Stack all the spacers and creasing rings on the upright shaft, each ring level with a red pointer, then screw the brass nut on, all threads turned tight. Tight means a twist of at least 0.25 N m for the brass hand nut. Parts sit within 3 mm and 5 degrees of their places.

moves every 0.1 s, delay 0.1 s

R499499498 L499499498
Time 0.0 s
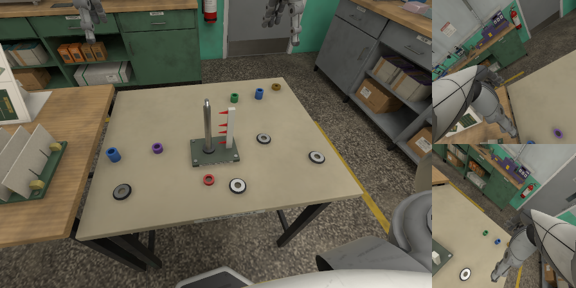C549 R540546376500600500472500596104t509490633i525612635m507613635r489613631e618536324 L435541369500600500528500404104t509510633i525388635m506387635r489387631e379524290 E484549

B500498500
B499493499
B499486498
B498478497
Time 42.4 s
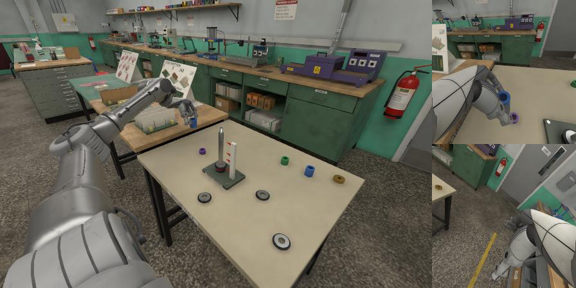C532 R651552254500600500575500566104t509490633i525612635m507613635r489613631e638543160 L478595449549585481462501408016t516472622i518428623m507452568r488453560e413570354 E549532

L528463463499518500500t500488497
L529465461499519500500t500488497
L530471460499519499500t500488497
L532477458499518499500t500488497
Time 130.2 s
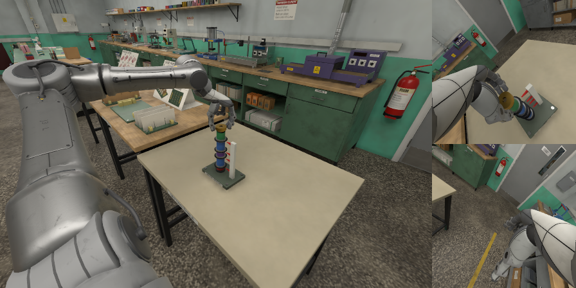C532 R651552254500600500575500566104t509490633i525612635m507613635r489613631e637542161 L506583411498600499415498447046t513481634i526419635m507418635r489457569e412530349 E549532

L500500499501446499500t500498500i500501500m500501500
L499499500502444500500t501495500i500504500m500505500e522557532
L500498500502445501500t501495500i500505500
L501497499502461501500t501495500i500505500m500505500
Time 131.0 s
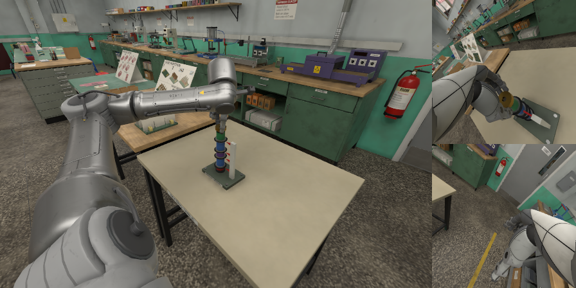C532 R651552254500600500575500566104t509490633i525612635m507613635r489613631e637542160 L506583411500600500512500401038t514475634i526421636m507421636r489457571e424550361 E549532

L499499499501516501500t500490498r500500497
L499499499500537500500t500489498i499508499m499508498r500500497
L498499498500550500500t501488498r500500497
L498499498500553499500t501488497m500507498r500500497
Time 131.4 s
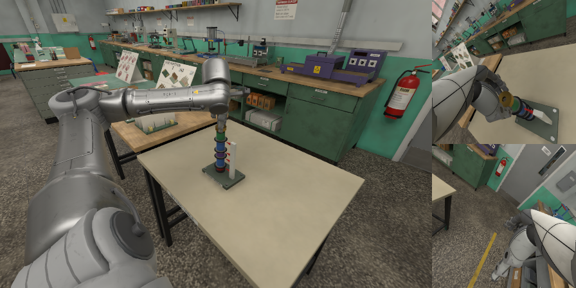C532 R651552254500600500575500566104t509490633i525612635m507613635r489613631e637542160 L506583411499600500486500401035t515474634i525423636m507423635r489457567e418545357 E549532

L499499498500552499500t500489497r500499497
L500498499500549498500t500490498r500499497
L500498500500547498500t500490498r500499497e502508505
L500498500500548498500t500488497i499506498
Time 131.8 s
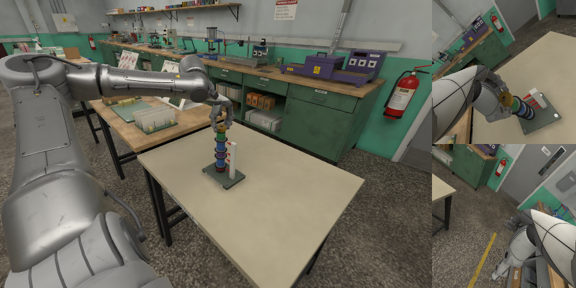C532 R651552254500600500575500566104t509490633i525612635m507613635r489613631e638542161 L506583411498600500422499438035t515474634i526424636m506423635r489456563e412528348 E549532

L500498499500550499500t500487497r500499498
L500499499500551500500t500487498i499504499m500505499
L500499499500553500500t500487497r500498499
L501499499499554500500t500488497
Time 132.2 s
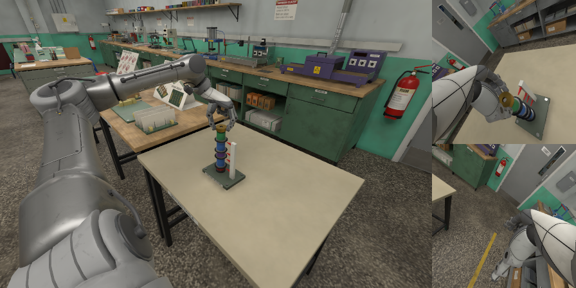C532 R651552254500600500575500566104t509490633i525612635m507613635r489613631e638542160 L506583411501600501400501506035t514475634i526424635m507424635r489455561e418545357 E549532

L501499498499549501500t500492498i500503499m500504498
L502499498500533501500t500498500i500501500m500501500r500501500
L501498498500510501500t500500501i500499500m500499500
L499498498500479502500t500500501
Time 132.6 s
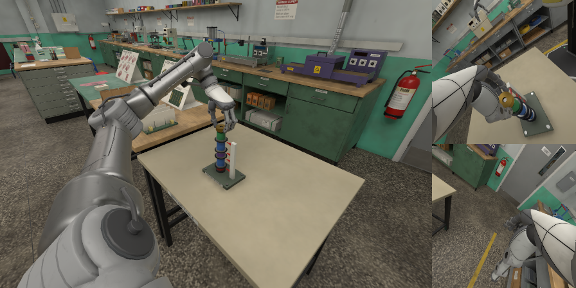C532 R651552254500600500575500566104t509490633i525612635m507613635r489613631e637542160 L506583411502600500425502566035t514476634i526424635m506424635r489453560e436558366 E549532

L499499498500455502500t500499500i500498500m500498500e456481481
L498498498500445500500t500499499m500498500
L499498497500444499500t500502499i500496500m500496500
L500499498501447499500t500503499m500496500
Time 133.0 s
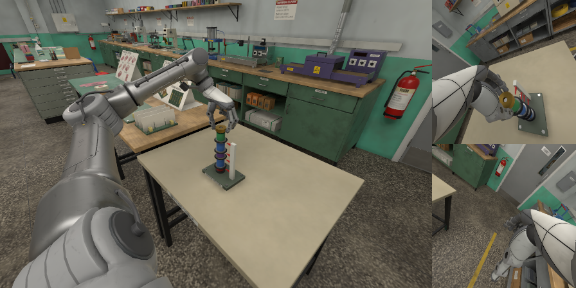C532 R651553253500600500575500566104t509490633i525612635m507613635r489613631e637543160 L506584411500600500402500521039t514477635i526422635m506422635r489454560e421551360 E549532

L500499499501449500500r500501502
L500499498501451499500i500498500m500498500r500501506
L501499497501452499500t500501500r500501506
L501500497501450499500r500501506
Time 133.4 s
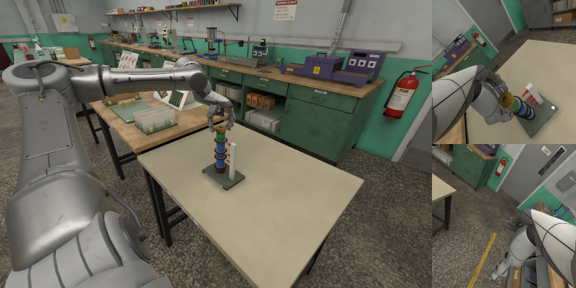C532 R651553254500600500575500566104t509490633i525612635m507613635r489613631e637543160 L506584411499600500415499447045t514480634i526419635m506418636r489455563e412529348 E549532

L500500499501446499500t500500501i500501500m500501500r500501506
L499499501502444500500t501496501i500504500m500505500
L500498500502444500500i500505500
L501497499502462501500t501495500i500505500m500505500
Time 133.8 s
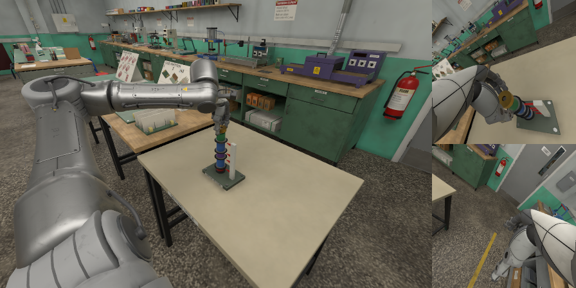C532 R651553254500600500575500566104t509490633i525612635m507613635r489613631e638543160 L506585411500600499476499403045t514480634i526419635m506419636r489457570e416543355 E549532

L501497498501486501500t500498500i500502500m500501500
L499498498501514501500t500495499m500502499
L498498498501537501500t501491498i499503499m500505498r500500497e473469479
L498498498500550500500t501487497i499505499m500507498
